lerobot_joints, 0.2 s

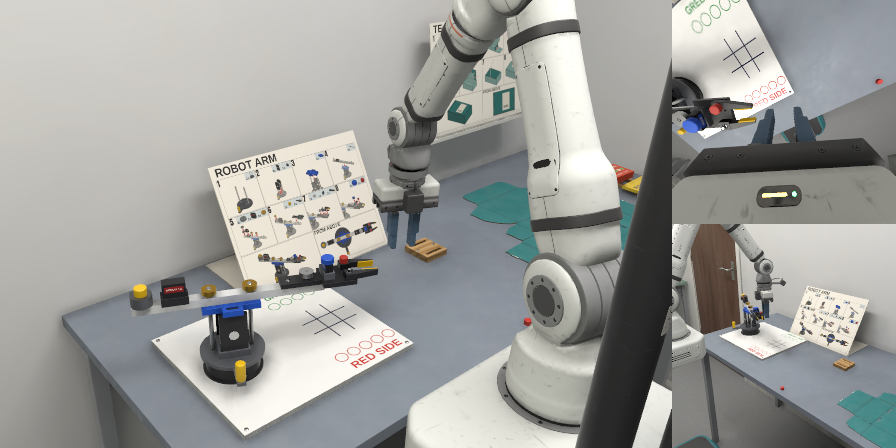R joints 15 21 123 1 35 7, 479 -107 230, 2 0 -100, -38 -92 -1, 27. Torso joints 582. Base. Camera -296 705 827, 68 -57 -45, -63 -77 2
{"j1.pos": 14.6, "j2.pos": 21.4, "j3.pos": 122.7, "j4.pos": 0.7, "j5.pos": 35.0, "j6.pos": 7.2, "grip.pos": 25, "t1.pos": 582.1, "forward.pos": 0.0, "left.pos": 0.0, "turn_left.pos": 0.0}

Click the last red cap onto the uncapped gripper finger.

{"j1.pos": 21.7, "j2.pos": 23.8, "j3.pos": 125.0, "j4.pos": 0.1, "j5.pos": 30.3, "j6.pos": -0.4, "grip.pos": 25, "t1.pos": 582.1, "forward.pos": -0.1, "left.pos": 0.0, "turn_left.pos": 0.0}
